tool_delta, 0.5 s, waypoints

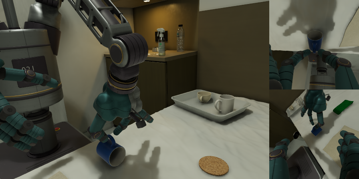R -305 194 530, 66 66 34, 5 42 -91, 202, tips 0 -119 232, 37 116 235, 0 116 235, -37 116 235. L -111 344 606, -27 88 39, -76 6 -65, 28, tips 0 30 232, 37 -164 207, 0 -27 235, -37 -164 207. Camera 952, -2 29 96, 100 7 0

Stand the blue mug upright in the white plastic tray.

R500500500500500500500t500500500i500500500m500500500r500500500 L503501528499501500499t500500500i500500499m500499500r500500500
